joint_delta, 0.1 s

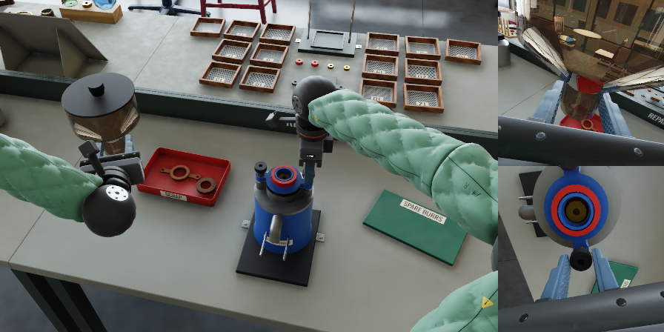R joints 127 36 -127 96 -62 75 126, 818 -200 246, 0 0 -100, 98 19 0, 30. L joints 133 36 -121 137 -137 109 -59, 669 180 371, 86 48 -16, 49 -87 0, 47. Torso joints 503. Base. Camera 103 -318 1016, 65 24 -72, 31 -95 -4

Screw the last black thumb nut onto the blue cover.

R469517545500473525220512 L500500500500499501500490
